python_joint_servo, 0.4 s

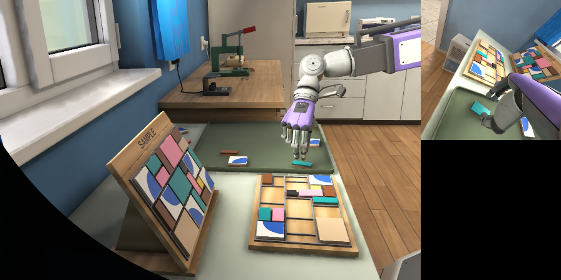R joints -3 79 67 36 -65 -74, 620 139 830, 0 1 -100, 41 91 1, 33, tips 15 23 122, 24 72 123, 6 72 123, -9 32 79, -18 33 70. Torso joints 630. Base. Camera 777 1093 1205, 9 -94 -33, -100 -8 -4
arm.servo_j([-0.055, 1.387, 0.067, 0.637, -1.137, -1.295])
arm.gripper.move(0.033)
arm.move_thumb(0.015, 0.023, 0.122)
arm.move_index(0.024, 0.072, 0.123)
arm.move_middle(0.006, 0.072, 0.123)
arm.move_ring(-0.009, 0.032, 0.079)
arm.move_little(-0.018, 0.033, 0.070)
torso.move(0.630)
base.move(0.000, 0.000, 0.000)

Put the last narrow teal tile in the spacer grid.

arm.servo_j([-0.047, 1.378, 0.070, 0.636, -1.146, -1.313])
arm.move_index(0.024, 0.071, 0.123)
arm.move_middle(0.006, 0.072, 0.122)
arm.move_ring(-0.008, 0.031, 0.078)
arm.move_little(-0.017, 0.032, 0.071)
